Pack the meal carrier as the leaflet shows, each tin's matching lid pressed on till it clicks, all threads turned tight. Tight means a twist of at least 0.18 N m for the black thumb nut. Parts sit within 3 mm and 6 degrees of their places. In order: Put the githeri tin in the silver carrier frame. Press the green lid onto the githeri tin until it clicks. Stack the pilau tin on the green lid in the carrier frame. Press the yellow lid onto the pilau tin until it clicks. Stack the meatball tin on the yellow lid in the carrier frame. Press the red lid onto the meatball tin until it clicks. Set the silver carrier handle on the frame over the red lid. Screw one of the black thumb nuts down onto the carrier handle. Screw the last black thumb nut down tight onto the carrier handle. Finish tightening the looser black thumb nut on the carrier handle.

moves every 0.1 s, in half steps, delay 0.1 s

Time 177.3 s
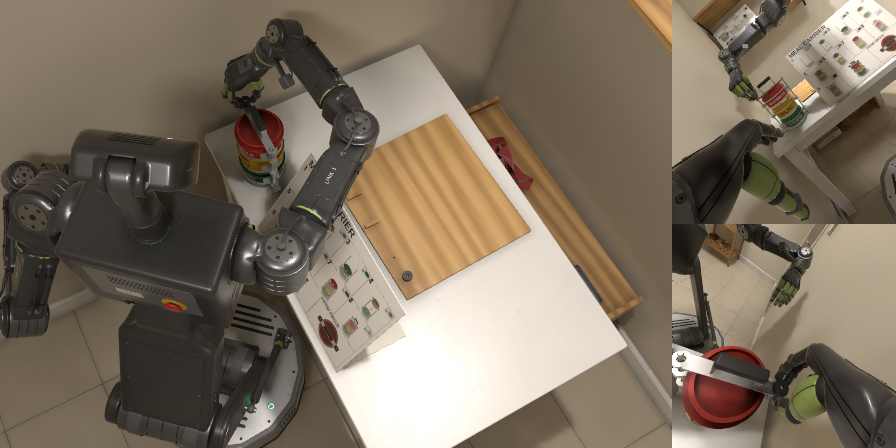C567 R461858477501600500401501485019t514530623i524563626m506564625r490541558l479541552e524806422 L385878427535593513414537467096t515512623i521394624m504394625r487393622l472396602e352860345

R501498498502586501500t502512497i499492497l500501499
R501498498502562501500r499501499e529460484
R501498498500528500500t503512497r499502499
Rt503510498i498494499m500495498
R503498500500500500500t503508498i498495499m500496498
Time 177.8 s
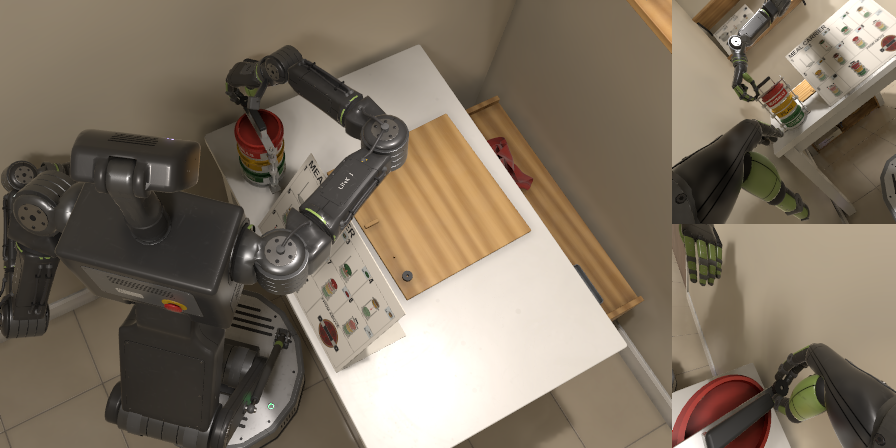C567 R461858477500600500412500547018t514530624i525562625m506564625r490542556l478542551e535798416 L385878427535593513414537467096t515512623i521394624m504394625r487393622l472396602e352860345

Rt502507498
Rt501504499i500497499m500498499
R501498498t499500500i501500499m500500501
Rt499498500i501502499m500502500
Rt499496500i500504500m500504500
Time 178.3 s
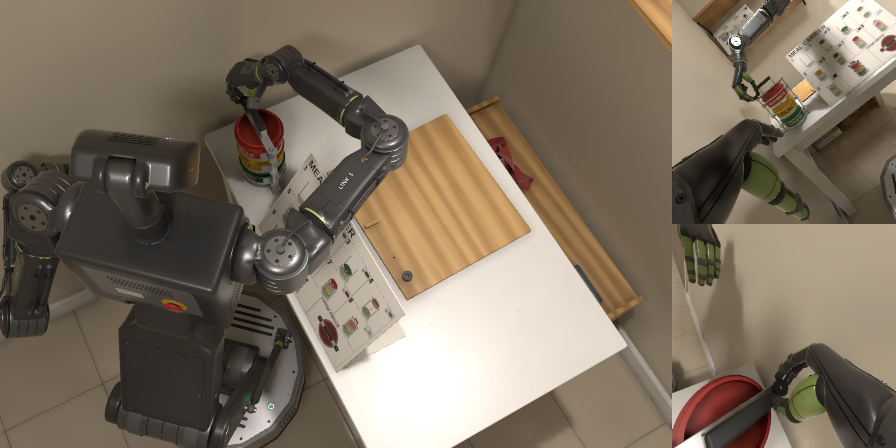C567 R461858477500600500412500547020t515529624i525564625m506565626r490543556l478542551e535798416 L385878427535593513414537466096t515512623i521394624m504394625r487393622l472396602e352860345

Rt500495500i499506500m500506500r500499502l500499502
Rm500504500r500498505l501498503
Rr500499504l501498506
Rr500498506l500499503
R500498497500478500500l500500502e493524503
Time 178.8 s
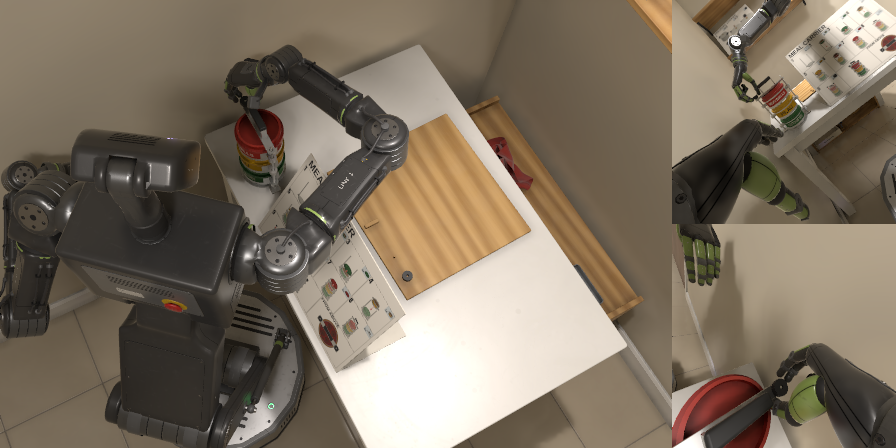C567 R461858477500600500412500547031t515524624i524570625m506570625r490542560l479540555e535798416 L385878427535593513414537466096t515512623i521394624m504394625r487393622l472396602e352860345

R501498496500444500500r500499505l500500502
R502498497500420500500r500500502
R501498498502404501500r500500502
R498498499502394501500l501500502e409506548
R498498499500390500500r500500501
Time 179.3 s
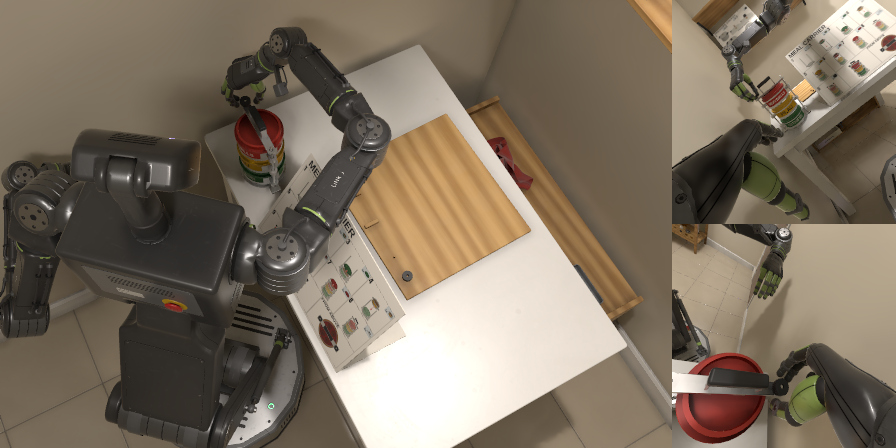C567 R461858477500600500401500485031t515523624i524570625m506570625r490540565l478540558e527806421 L385878428535593513413537466096t515512623i521394624m504394625r487393622l472396602e352860345

R500496497501396498500
R498496496500436500500
R501496496500476500500
R505498496501496498500l500499500
hold
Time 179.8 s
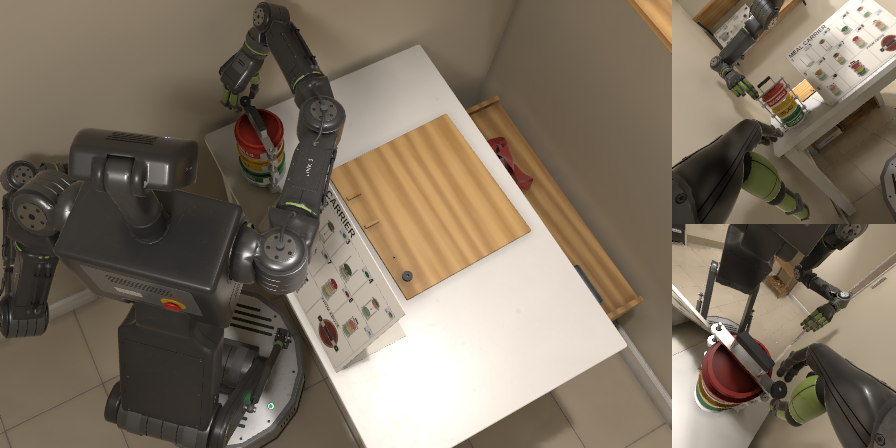C567 R460858477499600500427499432031t515523624i524570625m506570625r490540566l479540559e505805429 L385878428535593513414537467096t515512623i521394624m504394625r487393622l472396602e352860345

R503498500t500505500i500495500m500495500
Ri500491500
R503498500i500496500m500495500
Rt500504500i500496500m500495500
Rt500502500i499499500m500499500
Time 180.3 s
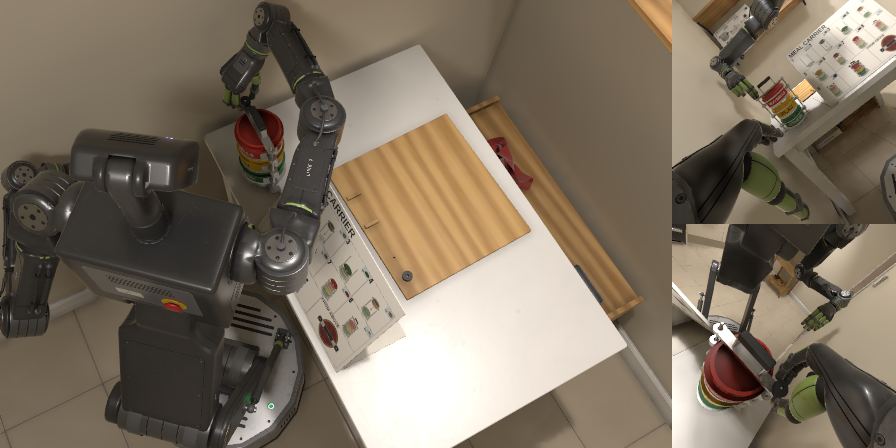C567 R461858477500600500427500432022t515528624i524564625m506565626r490540566l478539559e505804429 L385878427535593513414537466096t515512623i521394624m504394625r487393622l472396602e352860345

Rt501506498i499496499m500497498r500500498l501501499
R501498498500508500500t501509497i499495498m500496497r500500497l501500497
R501500498500546500500
R504498498500586500500t501509498i499495499m500495499r500500497l501500497e606506465
R504498498500606500500r500500497
R504498498500610500500t501510498i499493499m500493499l501501498
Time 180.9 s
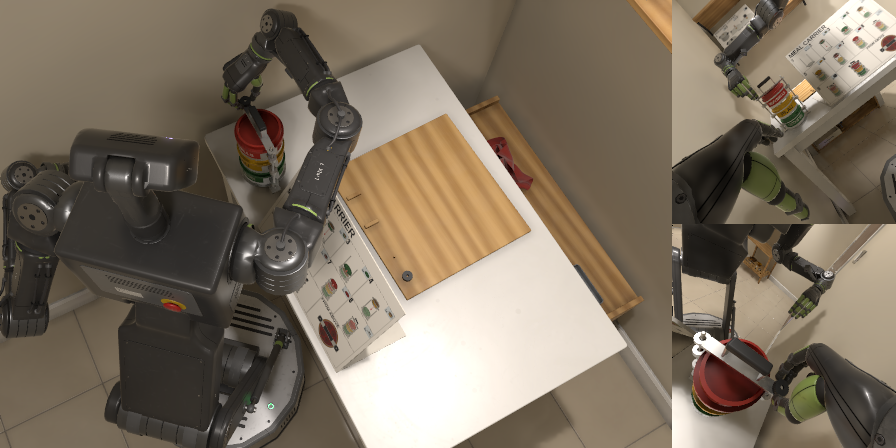C567 R461858477501600500409501459019t515530624i524564625m506565625r490540563l479539556e516806426 L385878428535593513414537467096t515512623i521394624m504394625r487393622l472396602e352860345

R501498498500600503500t501511497i499492498m499492497r500500497l500500498e579478458
R503498500502588501500m499491497l500500498
R503500500500572500500t501512497r500501497l500500498e538454478
R503500500499540502500l500501498 Le498502499
Rr500501498
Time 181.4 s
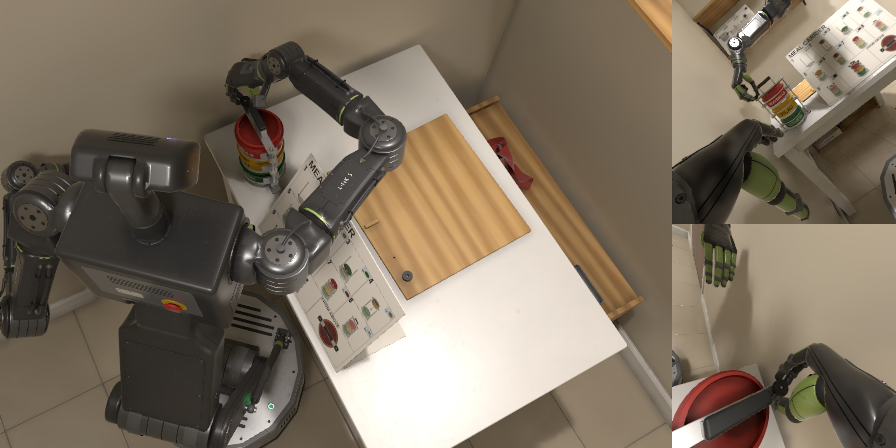C567 R461858477501600500409500542018t515530624i524563625m506564625r490540559l479540553e535799416 L385878427535593513414537466096t515512623i521394624m504394625r487393622l472396602e352861345

R503498500
Rm500493497r500501499l500501499
Rt501507498i499496499m500496498
Rt500501500i500499500m500499500r500500501l500500501
Rt500498500i500502500m500502500r500499501l500499501
Rt500496500i500504500m500504500
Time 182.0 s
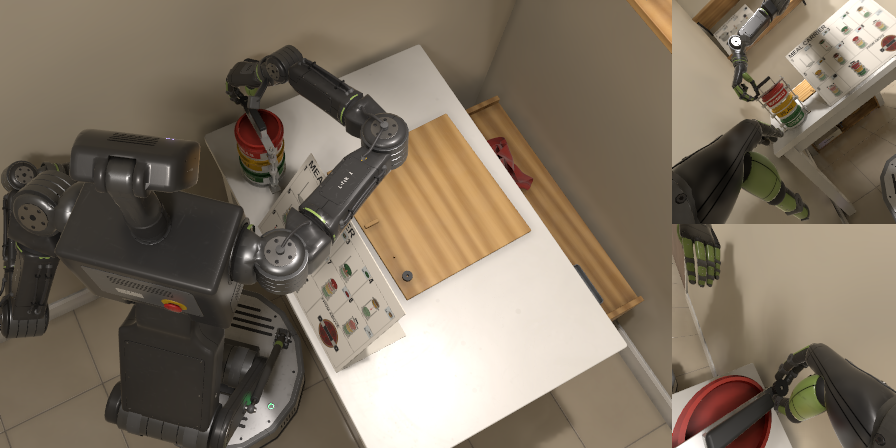C567 R461858477500600500412500547020t514529624i524564626m506565626r490541557l478541552e535797416 L385878427535593513414537466096t515512623i521394624m504394625r487393622l472396602e352860345

Rt500495500i500506500m500505500r500500501l500499501
Ri499506500m500504500r500500502l500500503
Rt501498500i499503500r500501505l501499503
Rt501499500r500500504
R500498497503486500500r500500504l500500502e496520502
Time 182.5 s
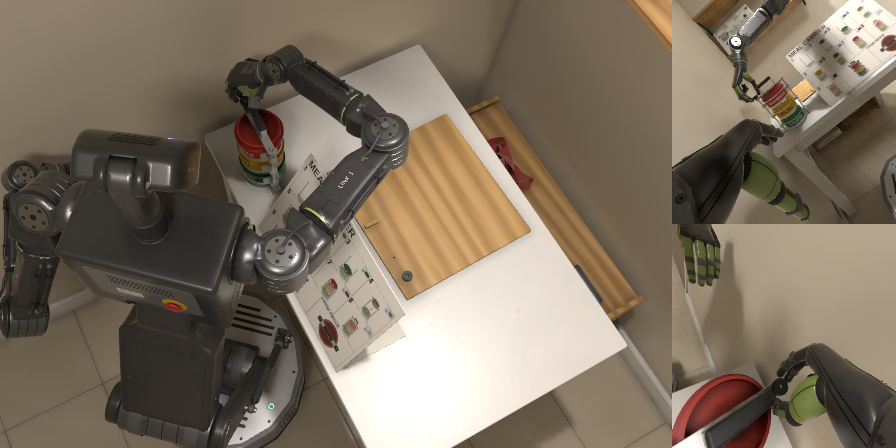C567 R461858477500600500412500547031t514524624i523570626m506570625r490541561l478540555e535797416 L385878428535593513413537467096t515512623i521394624m504394625r487393622l472396602e352860345

R501498498503454500500l500500502
R502500497500426500500r500500502
R501498498500408500500r500500502l500500502
R498498499500398500500
R498498499500392500500l500500502
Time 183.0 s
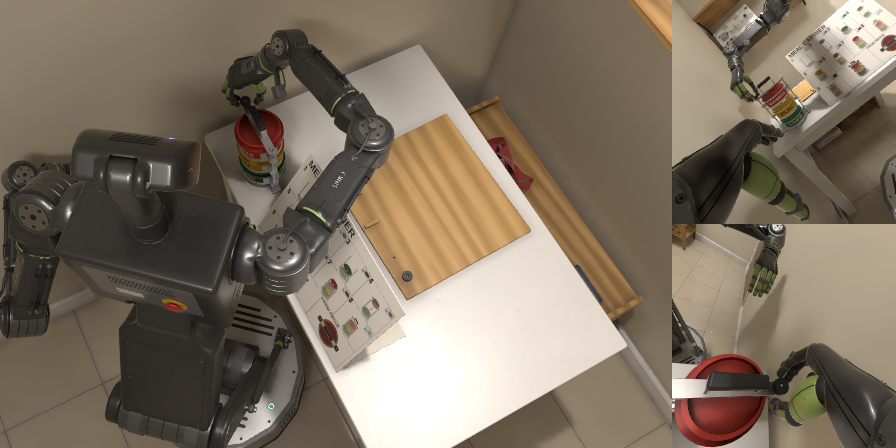C567 R461859477500600500400500492031t515524624i523570626m506570625r490541565l478539558e528805420 L386878428535593513413537466096t515512623i521394624m504394625r487393622l472396602e352860345

R498498496500388500500e371488551
R499496494500420500500l501500501
R500494497501466498500
hold
R507498497501500498500
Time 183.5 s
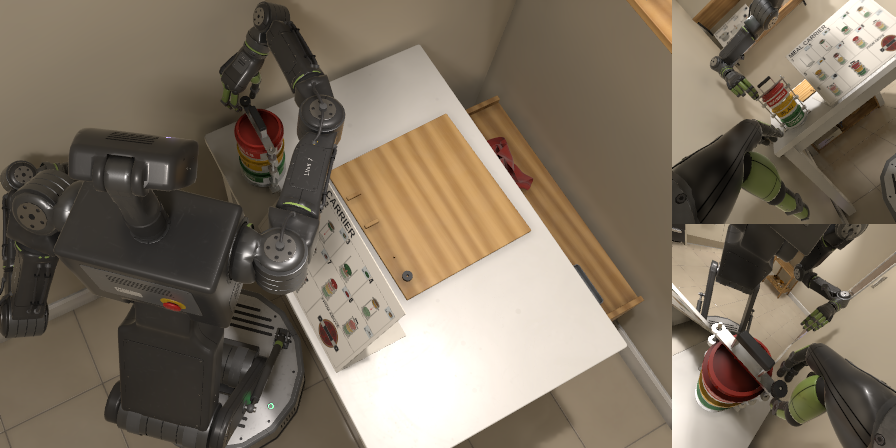C567 R460858477500600500427500432031t515524624i523570626m506570625r490541566l479539559e505804429 L385878428535593513414537467096t515512623i521394624m504394625r487393622l472396602e352860345

Rt500502500i500497500m500497500
Rt500504500i500494500m500495500
R501500498t500504500m500495500
Rt500504500i500494500m501495500
Rt500504500i500495500m501495500
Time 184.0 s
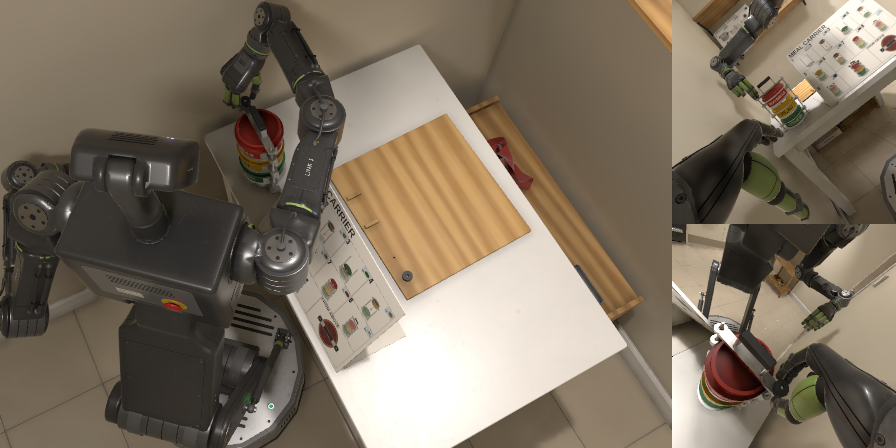C567 R461858477500600500427500432023t515528624i523565626m506566626r490541566l479539559e505804429 L385878427535593513414537466096t515512623i521394624m504394625r487393622l472396602e352860345

Rt500504500i500499499m500500499
Rt500503499i500497499m500497499
Rt501508497i499495498m499495497r500500498l500500498
Rt501513496i499492498m500491497r500500497
Rl501500497
Rr499500497
Rr499500497l501500498
